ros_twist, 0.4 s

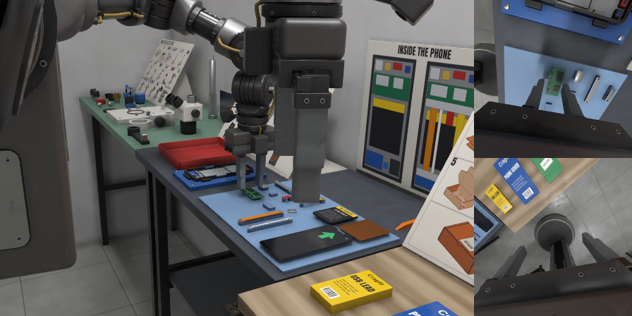R 319 -161 1061, 0 0 -100, -31 -95 0, 110. L 508 397 822, -1 1 -100, 99 12 -1, 35. Base. Camera 135 -508 1188, 34 89 -30, 94 -35 1

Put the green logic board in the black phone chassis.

right_twist: {linear: {x: 0.000, y: 0.000, z: 0.000}, angular: {x: 0.00, y: 0.00, z: 0.00}}
right_gripper: {position: 0.110}
left_twist: {linear: {x: 0.006, y: -0.013, z: -0.019}, angular: {x: 0.00, y: 0.00, z: 0.00}}
left_gripper: {position: 0.035}
cmd_vel: {linear: {x: 0.000, y: 0.000}, angular: {z: 0.000}}
